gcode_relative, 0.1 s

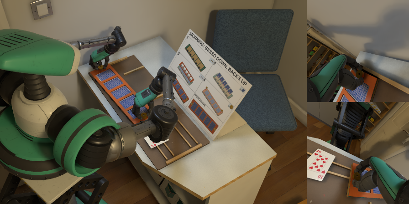R 457 -24 824, -1 -1 -100, -87 50 0, 20, tips 14 29 125, 23 63 126, 6 64 125, -10 43 56, -22 42 51. L 543 344 825, 1 0 -100, 62 -79 1, 20, tips 15 -28 124, 24 -64 126, 6 -63 125, -10 -42 56, -22 -42 51. Base. Camera -326 -750 2099, 51 44 -74, 66 -75 1

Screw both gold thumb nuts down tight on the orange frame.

T1 G91 G1 X0.0 Y0.0 Z0.0 A0.0 B0.0 C0.0 S4.8
T2 G91 G1 X0.0 Y0.0 Z0.0 A0.0 B0.0 C0.0 S23.1
T2 M100 (thumb) 0.0 3.6 0.2
T2 M100 (index) 0.1 -2.5 0.2
T2 M100 (middle) 0.1 -2.5 0.4
